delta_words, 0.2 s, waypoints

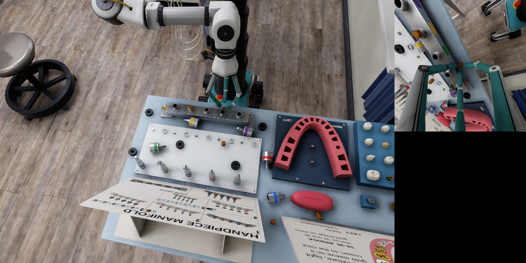R 34 833 531, -2 97 -25, 93 11 36, 21, tips 0 -17 199, 15 9 200, -15 8 199. Base. Camera 868, -7 89 45, 100 8 0

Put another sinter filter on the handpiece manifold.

R left 1 down 6 near 1 tipnear 1 ccw 1 tipleft 2 close 1t500500500i499499500m500501500 B500500500
